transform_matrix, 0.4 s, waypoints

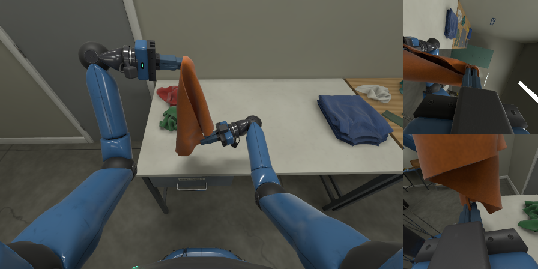R 556 -5 1036, -23 95 -21, 97 23 0, 6. L 587 58 1373, 18 -97 -18, 4 -17 98, 2. Base. Head 0 52. Camera 106 0 1654, 62 0 -79, 0 -100 0
right matrix: -0.051 0.972 -0.229 0.556 0.201 0.234 0.951 -0.005 0.978 0.003 -0.207 1.036; gripper: 0.006
left matrix: 0.984 0.037 0.176 0.587 0.180 -0.174 -0.968 0.058 -0.005 0.984 -0.178 1.373; gripper: 0.002
base: 0.000 0.000 0.000
head: -0.002 0.907

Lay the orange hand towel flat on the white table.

right matrix: -0.108 0.984 -0.140 0.557 0.197 0.159 0.967 -0.019 0.974 0.077 -0.211 1.037; gripper: 0.003
left matrix: 0.968 -0.128 0.215 0.586 0.186 -0.208 -0.960 0.061 0.167 0.970 -0.177 1.370; gripper: 0.000
